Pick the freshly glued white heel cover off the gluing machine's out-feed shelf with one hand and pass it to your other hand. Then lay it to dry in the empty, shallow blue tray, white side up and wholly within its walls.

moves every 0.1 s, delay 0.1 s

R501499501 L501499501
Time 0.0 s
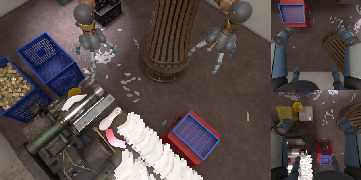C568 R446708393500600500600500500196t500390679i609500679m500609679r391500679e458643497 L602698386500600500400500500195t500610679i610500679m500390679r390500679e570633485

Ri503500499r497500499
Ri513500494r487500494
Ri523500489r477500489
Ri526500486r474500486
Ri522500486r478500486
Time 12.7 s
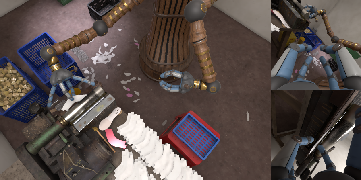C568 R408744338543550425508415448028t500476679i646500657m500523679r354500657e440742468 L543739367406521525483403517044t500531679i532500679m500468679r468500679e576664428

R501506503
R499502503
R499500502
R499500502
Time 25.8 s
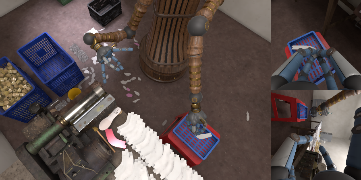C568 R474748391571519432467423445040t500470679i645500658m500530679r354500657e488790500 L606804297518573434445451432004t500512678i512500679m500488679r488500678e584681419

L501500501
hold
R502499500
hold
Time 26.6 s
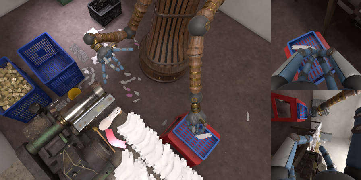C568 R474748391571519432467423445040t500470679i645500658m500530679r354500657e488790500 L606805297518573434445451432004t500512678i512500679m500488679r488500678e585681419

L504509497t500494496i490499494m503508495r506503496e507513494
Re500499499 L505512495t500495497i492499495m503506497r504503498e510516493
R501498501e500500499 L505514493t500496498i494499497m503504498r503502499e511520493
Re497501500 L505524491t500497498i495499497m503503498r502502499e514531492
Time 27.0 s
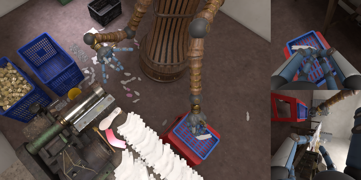C568 R474748391571519432467423445040t500470679i645500658m500530679r354500657e488790500 L608809295518573434446451432004t500512678i512500679m500488679r487500678e588687417

L506531488e519539492
L505531490t500497499e518539495
L504526495i496499498m502503499r502501499
L502519498
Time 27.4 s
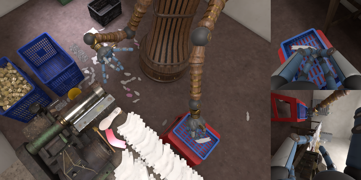C568 R474748391571519432467423445040t500470679i645500658m500530679r354500657e488790500 L610822290518573434446452431005t500512679i512501679m500488679r487500679e594702414

L501515500
L500511502m502503498
L500508504t500498498i497499498m502502498r502501499
L499507506t500499500i499500500m501501500r501501500
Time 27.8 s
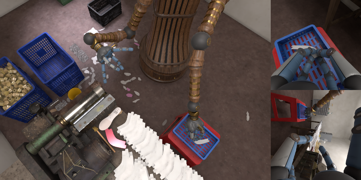C568 R474748391571519432467423445040t500470679i645500658m500530679r354500657e488790500 L610829290518573434445452432005t500512679i512500679m500487679r487500679e596708415

L499509508t500501500i501500500m500499500r499500500
L499510508t500501500i501500500m500499500r498500500
L499509507t500500499m500501500r500500499
L499508506t500501500m501500500r500501500
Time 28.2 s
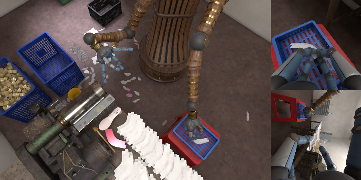C568 R474748391571519432467423445040t500470679i645500658m500530679r354500657e488790500 L609833293518573434445451432008t500513679i514501679m499486679r485499679e594711417

L499507505t500502500i502500500m500498500r498501500
L500503504500500500500t500509500i509499500m501491499r492501500
L500498503t500503500i504499499m501495499r496501499
L500495503t500506501i508499500m501492500r493501500
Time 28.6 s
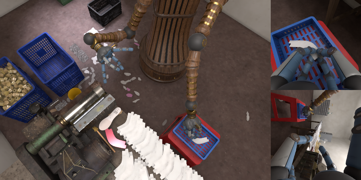C568 R474748391571519432467423445040t500470679i645500658m500530679r354500657e488790500 L609836294518573434445452432016t500518679i518501679m500482679r481500679e593713418

L500494503t500502500i503500500m500497500r497500500
L500494503t500508500i508500500m500493500r492500500
L500495503t500502499i502500500m500499500r498500500
L500496503t500506500i506500500m500494500r494500500
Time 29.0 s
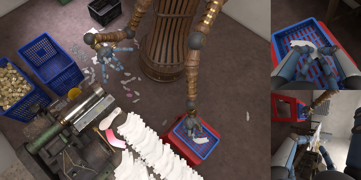C568 R474748391571519432467423445040t500470679i645500658m500530679r354500657e488790500 L609833295518573434445452432028t500524679i524500678m500476679r475500678e591710418

L500496503t500510500i510500500m500490500r490500500
Lt500515500i515500500m500485500r485500500
Lt500517500i518500500m500482500r482500500
Lt500514500i515500500m500485500r486500500
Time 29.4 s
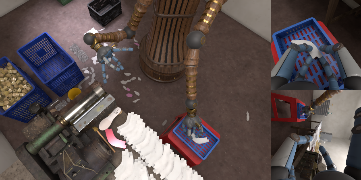C568 R474748391571519432467423445040t500470679i645500658m500530679r354500657e488790500 L608833296518573434445452432051t500536679i535500678m500465679r464500678e590709419

hold
hold
hold
L498491505
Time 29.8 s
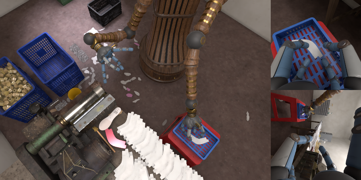C568 R474748391571519432467423445040t500470679i645500658m500530679r354500657e488790500 L608833296518573434445452432074t500547679i547500678m500453678r453500678e590709419

L496481509
L495469514
L496461519
L495454520
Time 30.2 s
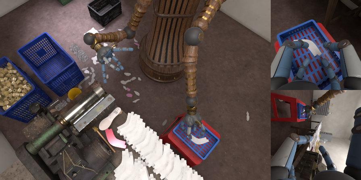C568 R474748391571519432467423445040t500470679i645500658m500530679r354500657e488790500 L607823301517573434445451432075t500547679i547500678m500453679r453500678e581696422

L495452519
L496458516501500499500
L498467512
L499482507
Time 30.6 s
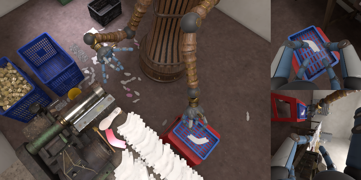C568 R474748391571519432467423445040t500470679i645500658m500530679r354500657e488790500 L604804308517573434445452432075t500547679i547500678m500453679r453500678e574677427

hold
hold
L501499500
hold
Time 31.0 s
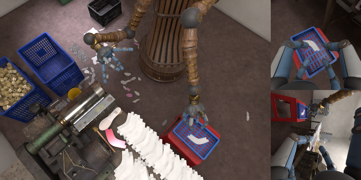C568 R474748391571519432467423445040t500470679i645500658m500530679r354500657e488790500 L604801309518573434445452432075t500547679i547500678m500453679r453500678e574676427

hold
hold
hold
hold
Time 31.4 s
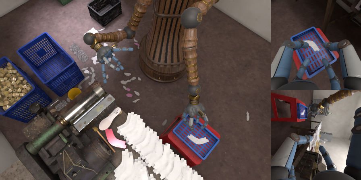C568 R474748391571519432467423445040t500470679i645500658m500530679r354500657e488790500 L604801309518573434445452432075t500547679i547500678m500453679r453500678e574675427

hold
hold
hold
hold
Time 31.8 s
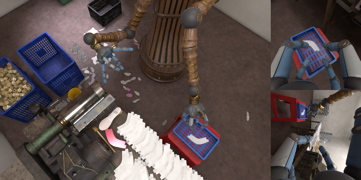C568 R474748391571519432467423445040t500470679i645500658m500530679r354500657e488790500 L604801309518573434445452432075t500547679i547500678m500453679r453500678e574675427

done
